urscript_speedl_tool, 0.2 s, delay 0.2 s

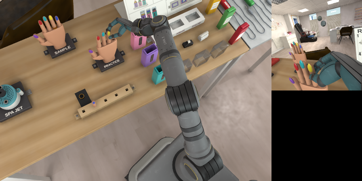R -74 862 569, -73 59 -35, -43 0 90, 8, tips 13 29 103, 19 49 106, 7 50 105. Base. Camera 1061, 3 93 36, 100 -3 0

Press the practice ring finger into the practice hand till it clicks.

speedl(in_tool([-0.018, -0.003, 0.011, 0.00, 0.00, 0.00]), a=5)
rq_move(255)
set_thumb([0.000, 0.000, 0.000])
set_index([0.000, 0.000, 0.000])
set_middle([-0.003, 0.006, 0.006])
set_base([0.000, 0.000, 0.00])
